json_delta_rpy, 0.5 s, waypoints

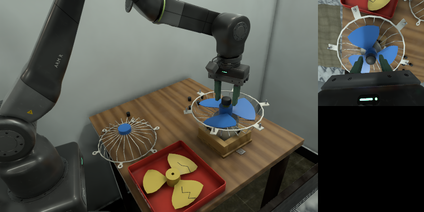R 674 -17 178, 0 0 -100, -49 87 0, 48. Camera 308 -524 571, 22 81 -55, 94 -33 -11

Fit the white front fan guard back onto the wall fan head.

{"arm": {"position": {"x": -8.2, "y": 3.9, "z": 28.7}, "rotation": {"roll": 0.0, "pitch": 0.1, "yaw": 3.2}}}
